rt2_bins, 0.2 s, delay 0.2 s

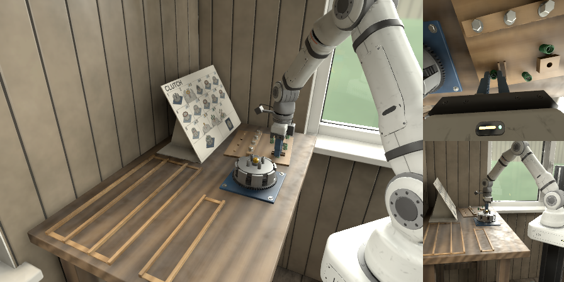R 3 -535 32, 0 0 -100, -71 -70 0, 16. Base. Camera 540 220 507, -31 -84 -44, -94 34 1

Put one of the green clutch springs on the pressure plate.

0 141 136 151 128 128 138 255 128 128 128
